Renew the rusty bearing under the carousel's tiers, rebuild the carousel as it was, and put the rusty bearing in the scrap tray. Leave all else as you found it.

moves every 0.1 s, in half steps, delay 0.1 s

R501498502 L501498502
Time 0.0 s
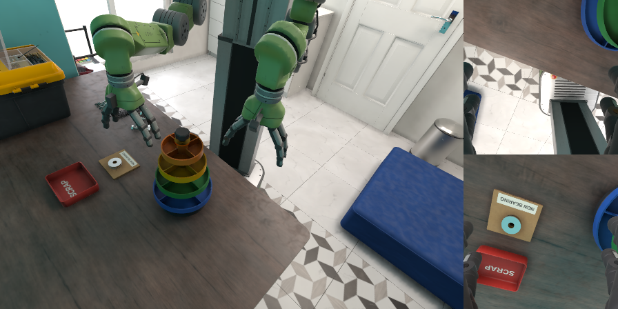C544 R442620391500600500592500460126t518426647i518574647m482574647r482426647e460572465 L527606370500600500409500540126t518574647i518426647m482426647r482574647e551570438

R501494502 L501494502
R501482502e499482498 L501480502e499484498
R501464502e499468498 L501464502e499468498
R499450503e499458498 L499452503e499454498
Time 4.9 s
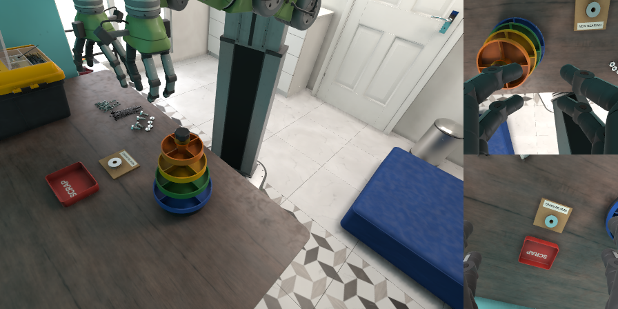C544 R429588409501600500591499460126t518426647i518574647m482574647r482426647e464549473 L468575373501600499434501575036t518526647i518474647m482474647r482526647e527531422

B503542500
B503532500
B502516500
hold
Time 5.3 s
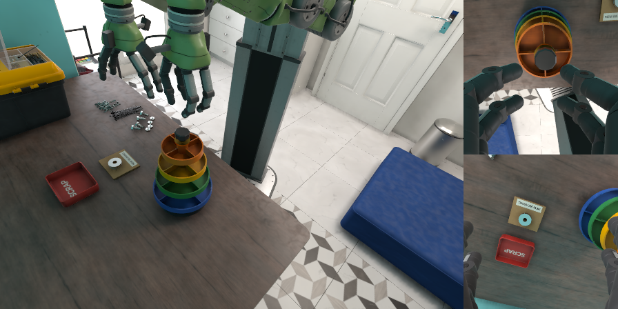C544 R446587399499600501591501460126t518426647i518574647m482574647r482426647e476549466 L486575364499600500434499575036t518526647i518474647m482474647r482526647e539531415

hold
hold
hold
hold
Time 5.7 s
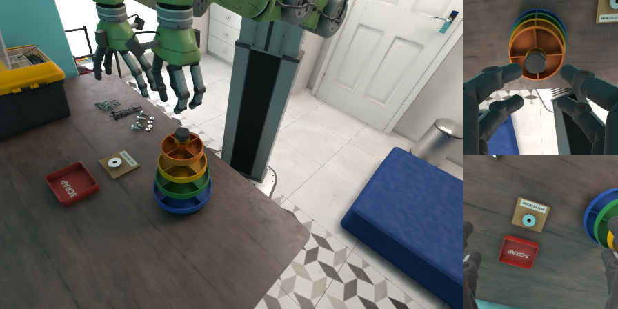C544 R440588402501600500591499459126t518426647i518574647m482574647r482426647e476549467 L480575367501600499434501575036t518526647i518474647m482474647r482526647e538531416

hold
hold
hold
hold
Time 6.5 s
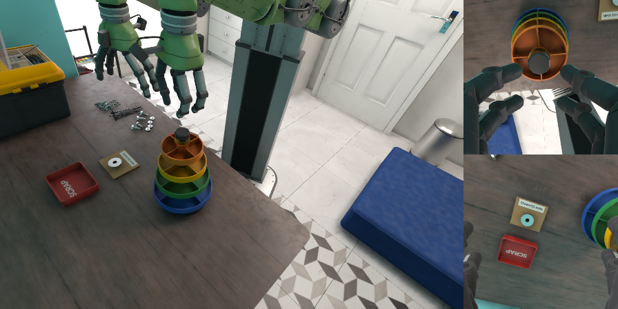C544 R442587402500600500591500460126t518426647i518574647m482574647r482426647e476549467 L481578366500600500439500580036t518526647i518474647m482474647r482526647e538533415

L501542502500528500500
L500540504500526500500
L500532504500520500500
L499518503498512501500
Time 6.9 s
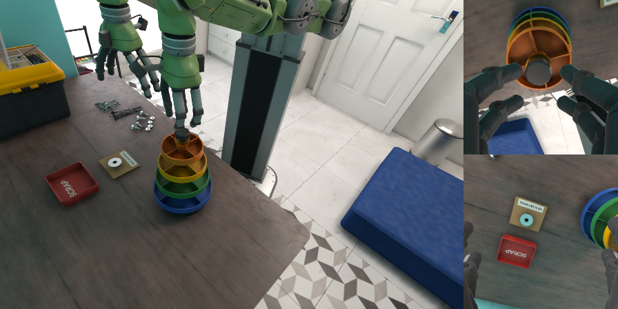C544 R442587401500600500591500460126t518426647i518574647m482574647r482426647e476549467 L481587366501600500455500589036t518526647i518474647m482474647r482526647e539537416

L501508502
hold
hold
hold
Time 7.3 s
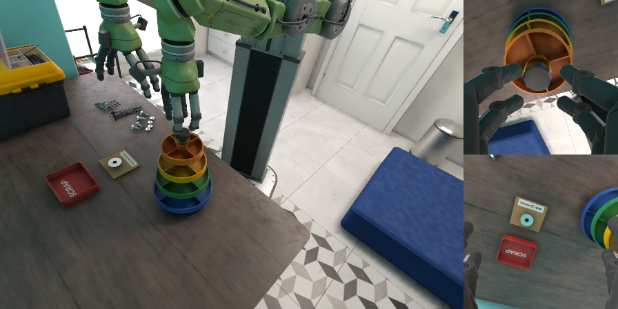C544 R442587401500600500591500460126t518426647i518574647m482574647r482426647e476549467 L481588366500600499457501590036t518526647i518474647m482474647r482526647e539538416

hold
L503504501
L504514500
L509526500503500501500
L509536500t500497500i500503500m500503500r500497500
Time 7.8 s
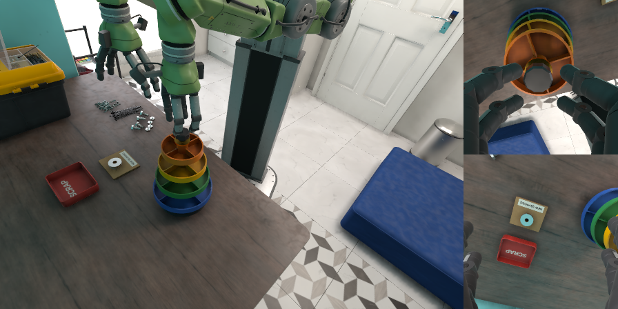C544 R442587401500600500591500460126t518426647i518574647m482574647r482426647e476549467 L481590366500600500457500590036t518526647i518474647m482474647r482526647e539540416

L506530499t500491500i500509500m500509500r500491500
L503518501t500487500i500512500m500512500r500488500
L503510501t500496500i500503500m500503500r500497500
L501502502t500491496i500513495m500513495r500487495
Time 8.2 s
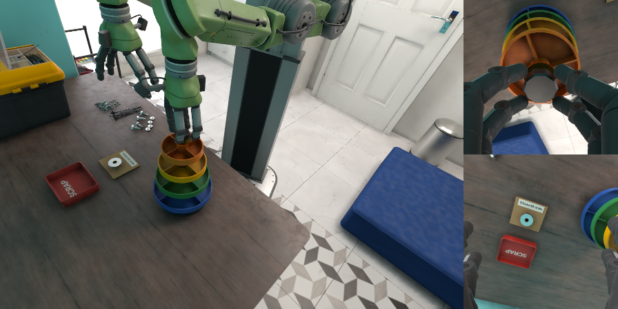C544 R442587401500600500591500460126t518426647i518574647m482574647r482426647e476549467 L482596366500600501457499590018t518516647i518482647m482483647r482517647e540542416

Lt500483492i500525488m500524488r500476488
L503498501500494500500t500479489i500531484m500529484r500471484
L503498501500454500500m500525487r500477488
L501498502500412500500t499479490i500531484m500524488r500476488
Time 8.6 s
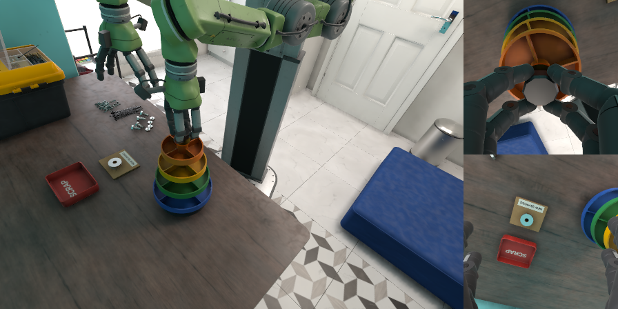C544 R442587401500600500591500460126t518426647i518574647m482574647r482426647e476549467 L482596366500600501452499588010t519513645i518486645m482490643r482509643e540543416

L502496504500392500500t499477488i500533480m500529483r500471483
L502496504499388498500t499475486i500536477m500532480r500468480
L501498502499388498500t499478489i500533481m500528483r500471483
L503496501500388500500t498476486i500536477m500531479r500468479
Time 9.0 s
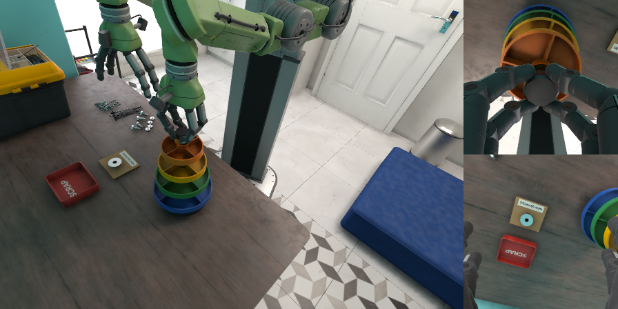C544 R442587401500600500591500460126t518426647i518574647m482574647r482426647e476549467 L482596366500600501404500527008t520511644i518487645m482491644r482509644e539547416

L503496501500390500500t498476486i500538476m500533478r500467478
L503496501500388500500
L503496501499390498500
L503496501499390498500
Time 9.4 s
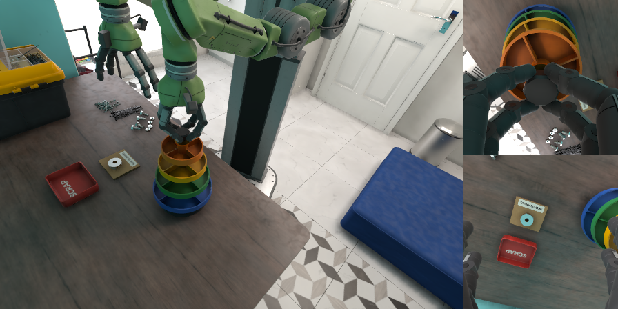C544 R442587401500600500591500460126t518426647i518574647m482574647r482426647e476549467 L482596366500600500415500447007t520510644i518487645m482492644r482509644e539551415

L504496500500388500500
L505496502500388500500
L505496502500388500500
L505496502500390500500
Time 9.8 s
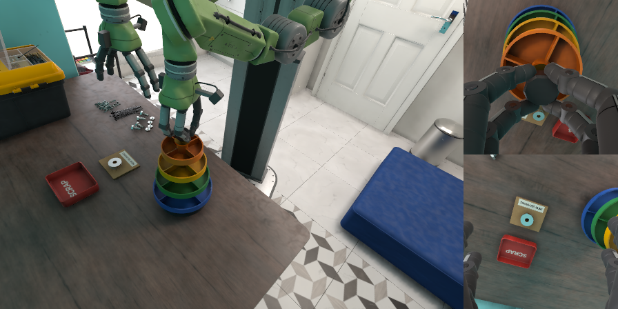C544 R442587401500600500591500460126t518426647i518574647m482574647r482426647e476549467 L481596366500600500482500402007t520510644i518488645m482492644r482509644e538555415

L505496502502390499500
L505496502502388499500
L506496504500388500500e498504495
L506496504500388500500e498498496
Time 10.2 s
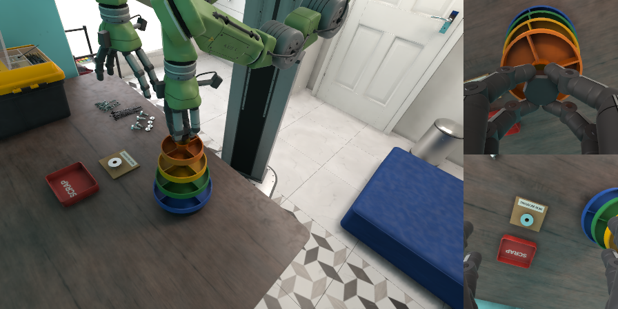C544 R442587401500600500591500460126t518426647i518574647m482574647r482426647e476549467 L481596366500600500561500421007t520510644i518487645m482492644r482509644e537557414

L506496504500390500500e498496496
L506496504502390499500
Re498502496 L504496505502390499500e498496496
L504498505500390500500
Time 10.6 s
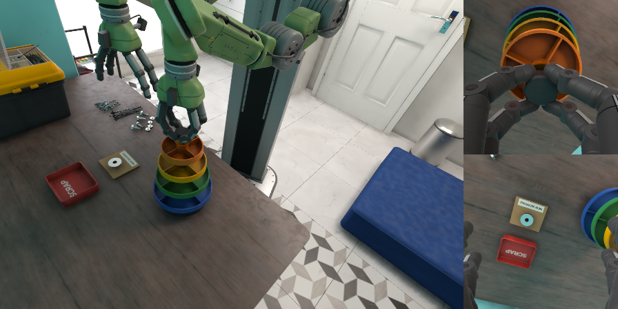C544 R442587401500600500591500460126t518426647i518574647m482574647r482426647e476549467 L482596365500600500600500492007t520510644i518487645m482492644r482509644e537557414

L505496506500388500500
L504496505500388500500
L502498505500390500500
L502496505502398499500
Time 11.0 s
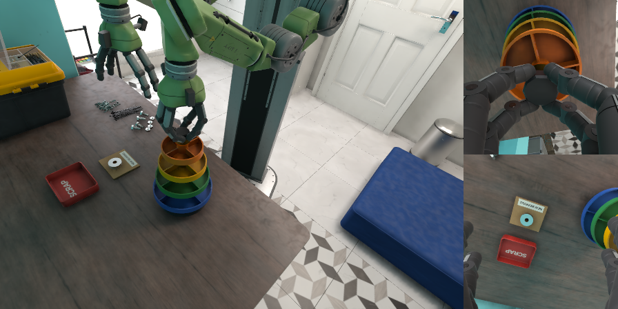C544 R442587401500600500591500460126t518426647i518574647m482574647r482426647e476549467 L482596365500600500573500568007t520510644i518487645m482492644r482509644e537560414

L502496505503436501500
L502498505500476500500
hold
hold
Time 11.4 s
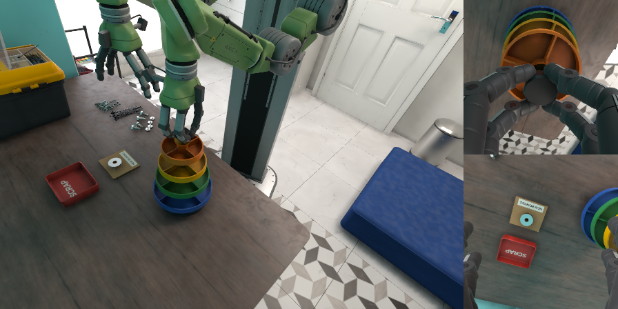C544 R442587401500600500591500460126t518426647i518574647m482574647r482426647e476549467 L482596366500600500541500591007t520510644i518487645m482492644r482509644e536561414

Li500537476m500532478
Lt498484491i500528484m500523486r500476486
Lt499499499i500509496m500504498r500496498
Lt499510502i500493501m500489503r500511503
Lt499511502i500491501m500487503r500513503
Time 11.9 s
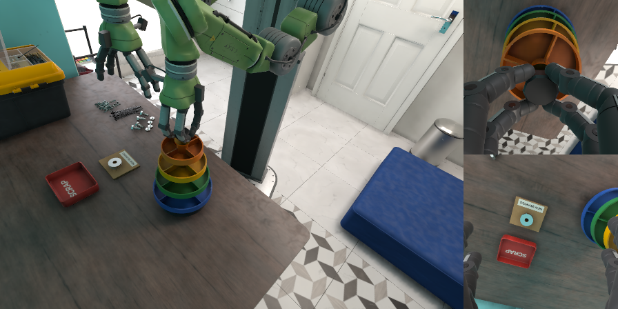C544 R442587401500600500591500460126t518426647i518574647m482574647r482426647e476549467 L482596366500600500541500591012t520513645i518485646m482489644r482511644e536561413

Lt498511502i500491501m500486503r500514503
Lt499505501m500490501r500508501
Lt499501500i500499500m500498500r500501500
L503498501500508500500t500502500i500497500m500498500r500502500
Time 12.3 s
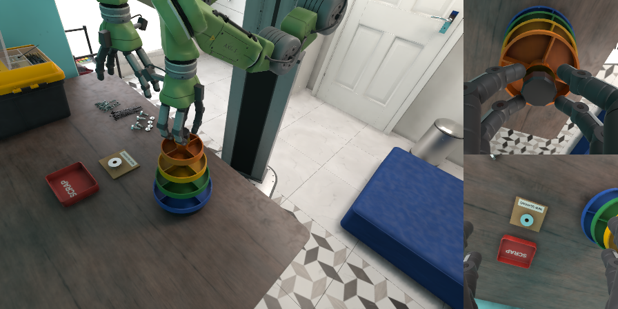C544 R442587401500600500591500460126t518426647i518574647m482574647r482426647e476549467 L482596366500600500541500591030t519523647i518477646m482476647r482524647e536561414

L503498501501548502500t500503500i500497500m500498500r500503500
L503498501501588502500r500503500
L503496501500606500500
L503496501500610500500
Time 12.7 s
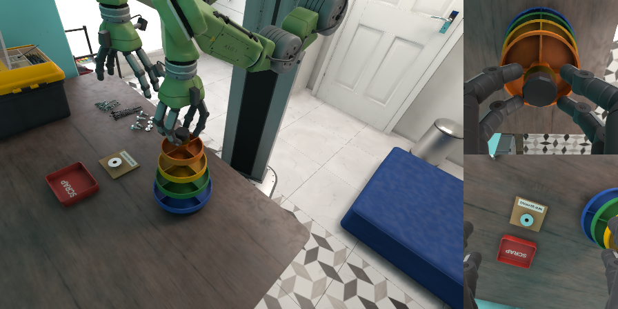C544 R442587401500600500591500460126t518426647i518574647m482574647r482426647e476549467 L482596366500600500583500556035t519526647i518474646m482474647r482526647e537559414

L503498501500610500500
L501498502499610503500
L501498502501610502500
L503496501500612500500
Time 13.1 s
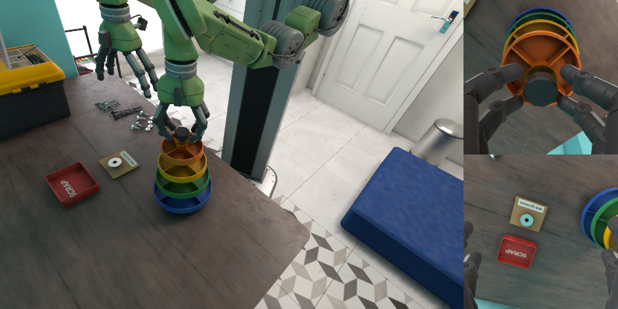C544 R442587401500600500591500460126t518426647i518574647m482574647r482426647e476549467 L482596366500600501597500477036t519526647i518474646m482474647r482526647e537556414

L503498501498612501500
L501498502498610501500
L503498501500610500500
L503498501500610500500
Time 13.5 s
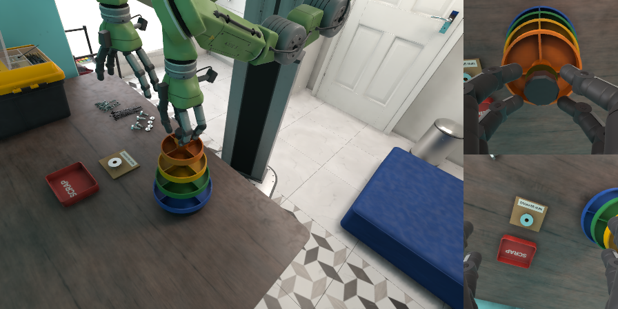C544 R442587401500600500591500460126t518426647i518574647m482574647r482426647e476549467 L482596366500600500548500413036t519526647i518474646m482474647r482526647e538553415

L503498501500610500500
L503498501500610500500
L501498502501610502500
L503498501499612503500
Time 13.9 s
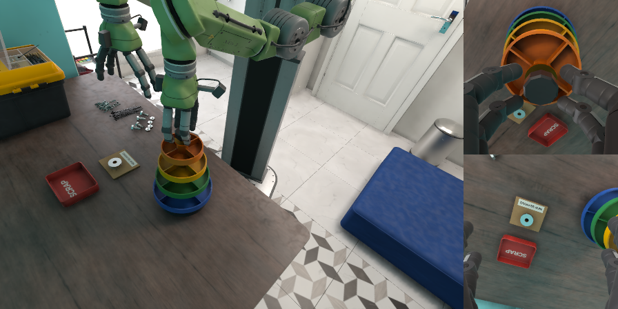C544 R442587401500600500591500460126t518426647i518574647m482574647r482426647e476549467 L481596366500600501469501405036t519526647i518474646m482474647r482526647e538549415

L503498503498612501500
L503498503500610500500
L503498501500610500500
L503500501501610502500t500497500i500502500m500503500r500497500
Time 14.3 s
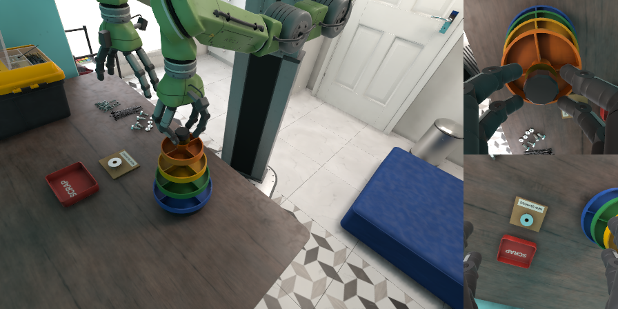C544 R442587401500600500591500460126t518426647i518574647m482574647r482426647e476549467 L482596366500600500409501459036t519526647i518474646m482474647r482526647e539546416

L501500502501610502500t500497499i500504499m500505499r500495499
L501498502499610503500t500491497i500513496m500514496r500486496
L503498501498610501500t500496500i500504500m500504500r500496500
L503498503500604500500t500493501i500506501m500506501r500494501
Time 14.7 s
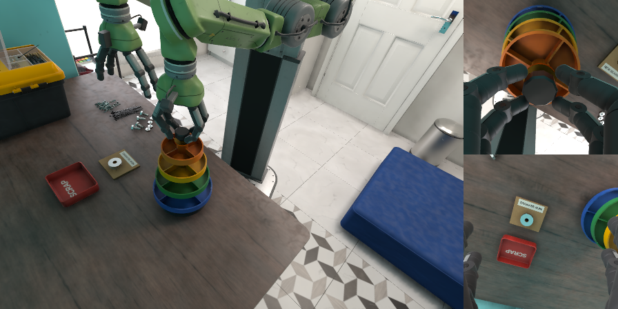C544 R442587401500600500591500460126t518426647i518574647m482574647r482426647e476549467 L482596366500600500408500540020t519519645i518483644m482483645r482517645e540542416

L503498501500566500500t500493502i500502502m500501502r500499502
L503498501500514500500t500496501m500504501r500496501
L503498501500456500500t500501500i500504500m500501500r500496500
Re499502498 L503498501500412500500t500493497i500509497m500510497r500491497e500494500
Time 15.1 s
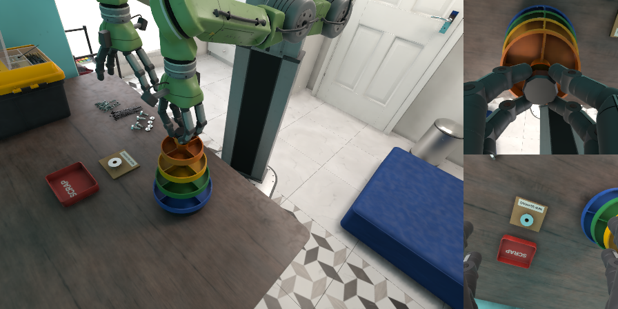C544 R442587401500600500591500460126t518426647i518574647m482574647r482426647e476549467 L482596366500600500415500553015t519516647i518484647m482484647r482515647e539541416

L503498501500392500500t500484493i500519491m500521490r500481491
L501498502500388500500t500477488i500528484m500531483r500471483
L501498502498388501500i500528484r500471483
L503496501498390501500t499481490r500473484
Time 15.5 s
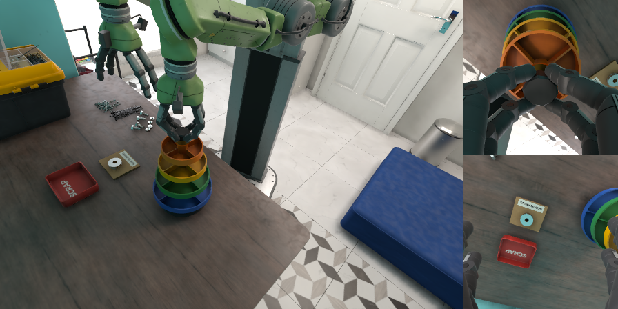C544 R442587401500600500591500460126t518426647i518574647m482574647r482426647e476549467 L482596366500600500403500475007t520510645i518487645m482488645r482511645e540543416

Re499502498 L503496501500390500500r500473485e497508497
L501496502502388499500
L501496502500388500500
L503496503499388498500
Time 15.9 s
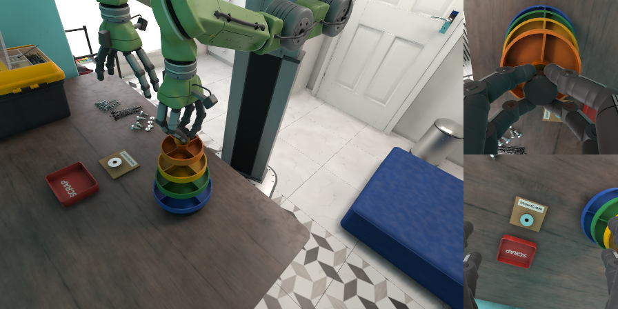C544 R442587401500600500591500460126t518426647i518574647m482574647r482426647e476549467 L482596366500600500454500411006t520510645i518488645m482489645r482511645e539546416

L503496503499390498500
L501496502500388500500
L501496502500390500500
L503496503500390500500
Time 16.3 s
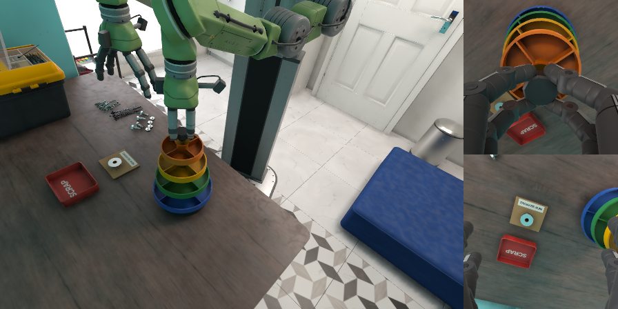C544 R442587401500600500591500460126t518426647i518574647m482574647r482426647e476549467 L482596366500600500534500406006t520510645i518488645m482489645r482511645e539550415

L502496504500388500500
L501496502502388499500
L501496502502390499500
L502496504500390500500
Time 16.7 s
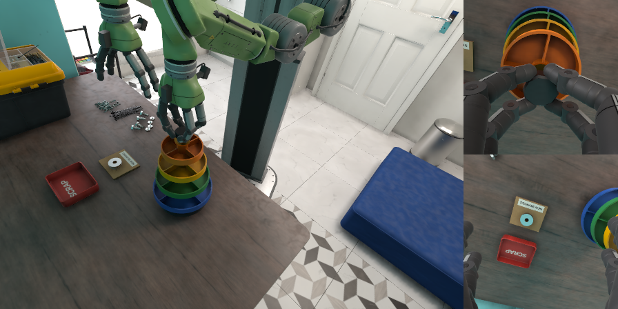C544 R442587401500600500591500460126t518426647i518574647m482574647r482426647e476549467 L482596366500600500593500462005t520510645i518488645m482489645r482511645e538554415

L502496504500388500500
L501496502500390500500
L502496504500390500500
L502496504500388500500
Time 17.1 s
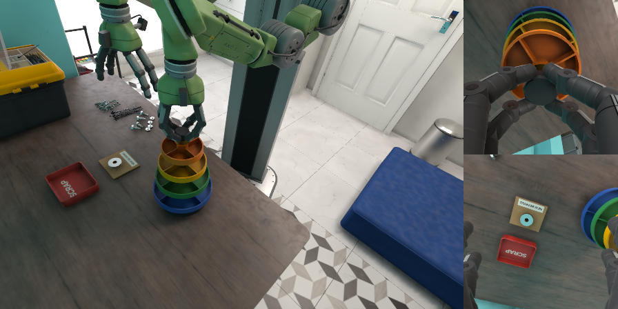C544 R442587401500600500591500460126t518426647i518574647m482574647r482426647e476549467 L482596366500600500590500543004t520508644i518488645m482489645r482511645e537557414

L501496502500390500500
L502496504500390500500
L502496504500388500500
L501496502501396502500
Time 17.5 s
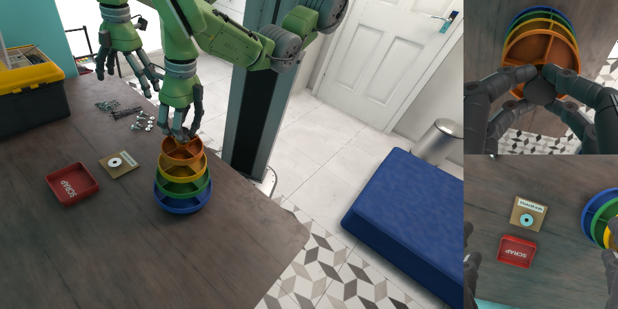C544 R442587401500600500591500460126t518426647i518574647m482574647r482426647e476549467 L482596366500600500529500596004t520508644i518488645m482489645r482511645e536560413

L501496502501436502500
L502496504500478500500
hold
hold
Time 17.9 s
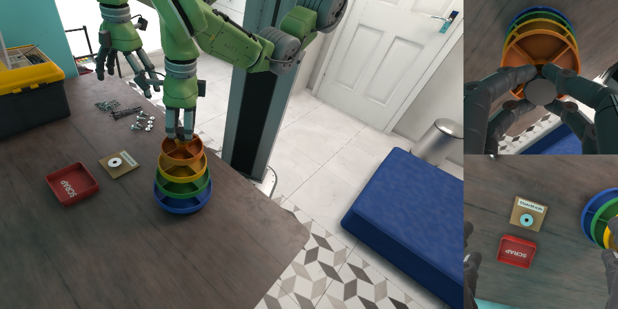C544 R442587401500600500591500460126t518426647i518574647m482574647r482426647e476549467 L482596366500600500500500600004t520508644i518488645m482489645r482511645e536561413

Li500526486m500527485r500473485
Lt499490495i500518491m500519490r500481490
Lt499503500i500503498m500503498r500497498
Lt499512502i500492501m500491501r500509501
Lt499513502i500490501m500490501r500510501
Lt498512502i500490502m500490502r500510502
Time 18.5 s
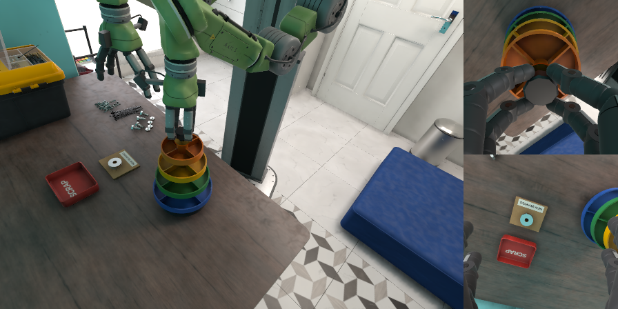C544 R442587401500600500591500460126t518426647i518574647m482574647r482426647e476549467 L481595366500600500500500600020t520518646i518482646m482482646r482518646e536560413

Lt499504501i500495501m500494501
Lt499500500i500499500m500499500r500501500
L504500500500508500500t500502500i500497500m500497500r500503500
L504500500500546500500t500503500i500496500m500497500r500503500
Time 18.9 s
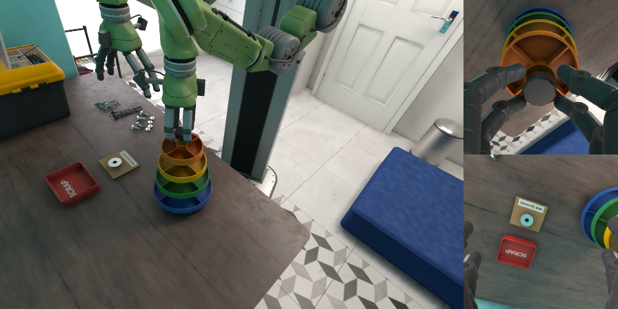C544 R442587401500600500591500460126t518426647i518574647m482574647r482426647e476549467 L481595366500600500503500600030t518523647i518477646m482477647r482523647e536560413

L503498501500586500500t500503500
L503498501501606502500
L503498503501610502500
L503498503500610500500
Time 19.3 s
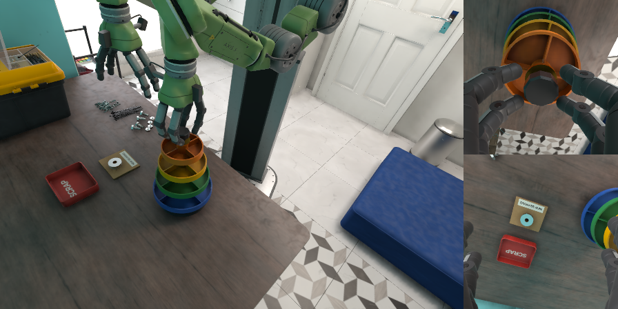C544 R442587401500600500591500460126t518426647i518574647m482574647r482426647e476549467 L482596366500600501568500573036t518526647i518474647m482474647r482525647e537559414

L501498502498610501500
L501498502500610500500
L503498501500610500500
L503498501500610500500
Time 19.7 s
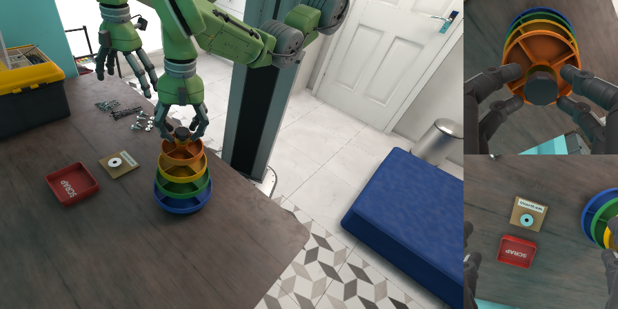C544 R442587401500600500591500460126t518426647i518574647m482574647r482426647e476549466 L482595366500600500600500499036t518526647i518474647m482474647r482525647e537556414

L503498501501610502500
L503498503501610502500
L503498501498610501500
L501498502498610501500
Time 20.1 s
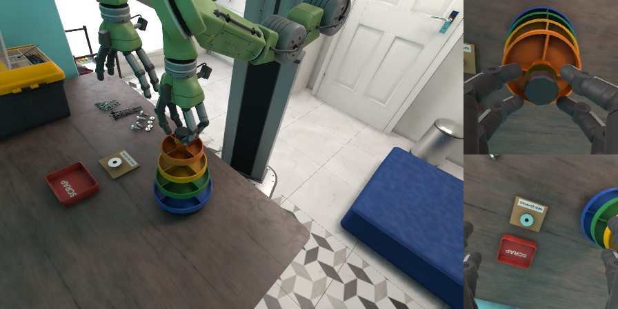C544 R442587401500600500591500460126t518426647i518574647m482574647r482426647e476549466 L482595366500600500567500426036t518526647i518474647m482474647r482525647e538553415

L501498502500610500500
L503500503500610500500
L503500501500610500500
L503498501500610500500
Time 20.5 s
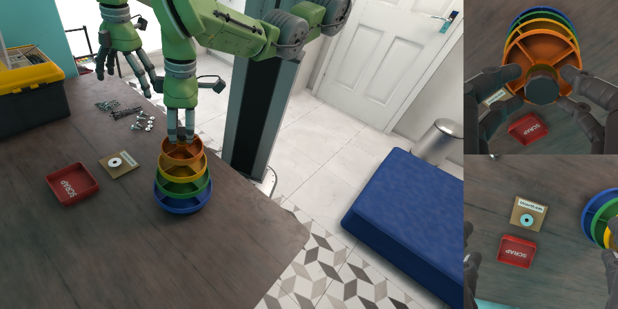C544 R442587401500600500591500460126t518426647i518574647m482574647r482426647e476549466 L482596366500600500490500400036t518526647i518474647m482474647r482525647e538550415

L503496501501610502500
L503498501499610503500
L503498501499610503500
L502498504500610500500
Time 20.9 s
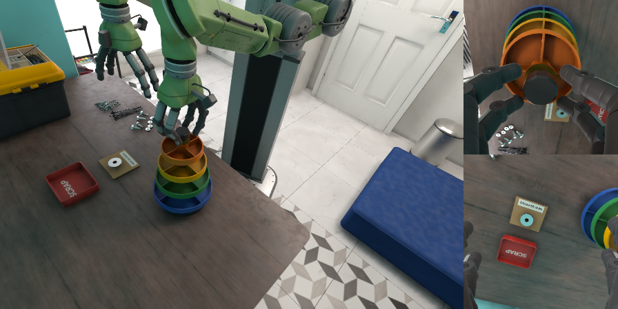C544 R442587401500600500591500460126t518426647i518574647m482574647r482426647e476549466 L481595366500600500420500440036t518526647i518474647m482474647r482525647e539546416

L503498503500608500500t500497500i500503500m500503500r500497500
L503498501498610501500t500497499i500503499m500504499r500496499
L503498501498610501500t500491498i500512497m500513496r500487496
L501498502500610500500t500496500i500504500m500504500r500496500
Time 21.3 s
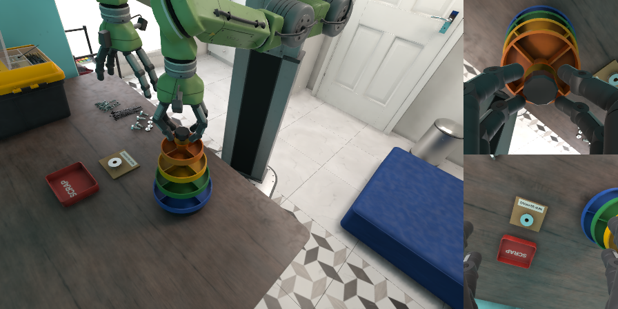C544 R442587401500600500591500460126t518426647i518574647m482574647r482426647e476549466 L482595366500600500402500518027t518521646i518478645m482480646r482520646e539543416

L501500502501602502500t500493501i500507501m500507501r500493501
L503498501501564502500t500498501i500501502m500501502r500499502
Re499502498 L503498501500516500500t500496500i500504500m500504500r500496500e500484500
L503498501500458500500t500496500i500505500m500498500r500496500
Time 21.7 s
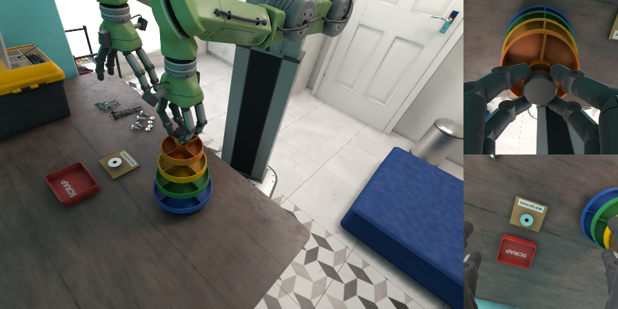C544 R442587401500600500591500460126t518426647i518574647m482574647r482426647e476549466 L482595366500600500421500561017t518516647i518483647m482484647r482515647e540539416

L503498501500412500500t500495498i500507497m500507497r500493497
L503500501500392500500t500488495i500518492m500520491r500482492
L503500501500388500500t500481490i500528485m500530485r500472485
L503498501500390500500t500480490i500529484m500529485r500471484e497512497
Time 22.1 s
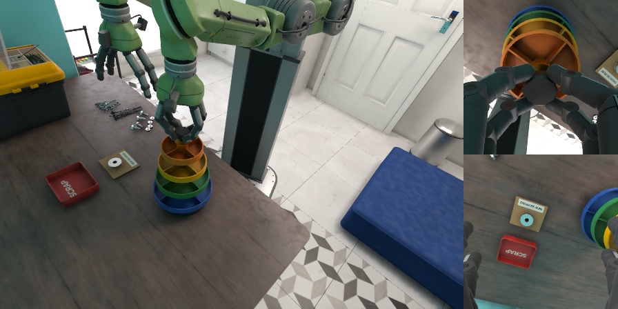C544 R442587401500600500591500460126t518426647i518574647m482574647r482426647e476549466 L482595366500600500400500492009t519512645i518487645m482488645r482511645e540543416

L501498502499390498500
L501496502499388498500i500527485m500526486
L501496502500390500500t499484491m500527485
L501498502500388500500
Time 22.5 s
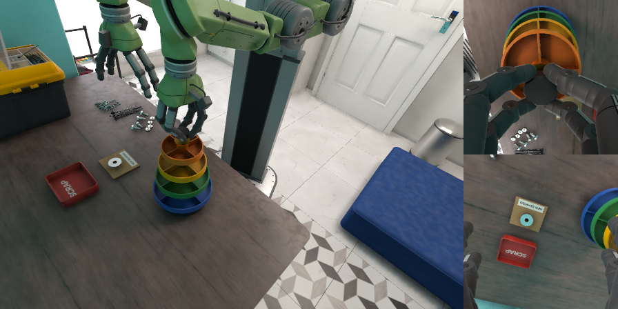C544 R442587401500600500591500460126t518426647i518574647m482574647r482426647e476549466 L482595366500600500438500421005t520509644i518488645m482489645r482511645e539546416

L503498501500388500500
L503496501500390500500
L501496502500390500500
L501496502501390497500
